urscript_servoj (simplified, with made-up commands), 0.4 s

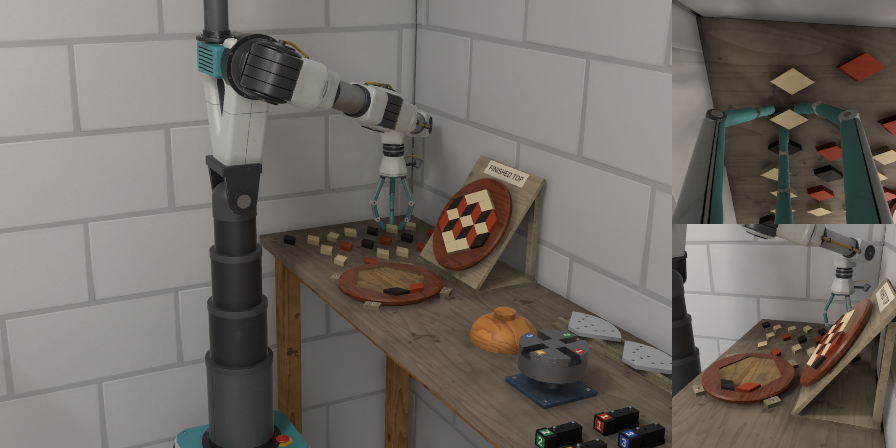R joints 70 -21 -94 27 -102 75 -13, 544 247 815, 0 0 -100, -46 -89 0, 35, tips 0 -23 200, 21 12 199, -21 12 200. Torso joints 444. Base. Camera -618 -1912 1596, 40 87 -30, 91 -42 0
servoj([1.2180, -0.3613, -1.6362, 0.4644, -1.7838, 1.3016, -0.2316])
rq_move(204)
set_thumb([0.000, -0.023, 0.200])
set_index([0.021, 0.012, 0.199])
set_middle([-0.021, 0.012, 0.200])
set_torso([0.444])
set_base([0.000, 0.000, 0.0000])

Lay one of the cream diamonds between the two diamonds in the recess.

servoj([1.2408, -0.3407, -1.6327, 0.5159, -1.7778, 1.3228, -0.2047])
rq_move(209)
set_index([0.019, 0.011, 0.199])
set_middle([-0.020, 0.011, 0.200])
set_base([0.000, 0.000, 0.0003])
